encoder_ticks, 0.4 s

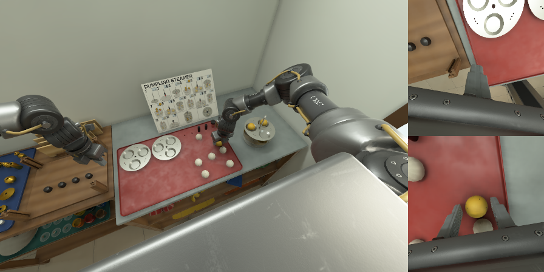R joints 78 34 -122 92 -45 -21 -35, 523 -286 33, 20 0 -98, -1 -100 0, 52. L joints 96 33 -117 99 -66 1 -55, 521 267 188, 0 0 -100, -50 -87 0, 0. Torso joints 861. Base. Head -22 54. Camera 118 -28 746, 54 -22 -81, -37 -93 0
2931,2440,665,3094,1538,1810,1650,52,3141,2428,720,3180,1295,2064,1424,0,861,0,0,2048,1799,2666

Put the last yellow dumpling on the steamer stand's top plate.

2926,2436,656,3087,1553,1805,1641,52,3141,2428,720,3180,1294,2064,1424,0,860,0,0,2048,1798,2666
